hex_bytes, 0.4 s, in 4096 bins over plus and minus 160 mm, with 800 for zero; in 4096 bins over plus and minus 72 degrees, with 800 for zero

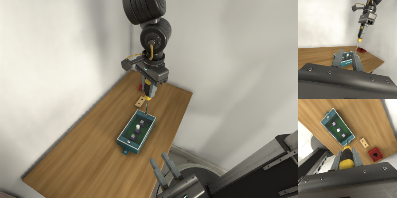R 36 393 404, -1 100 0, -63 0 78, 29. L 71 430 168, -48 0 88, 88 0 48, 28. Camera 1326, 7 73 68, 100 -10 0

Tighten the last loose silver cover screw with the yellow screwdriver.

7E78258017FB7FFDACFFB800800800800800800BF4
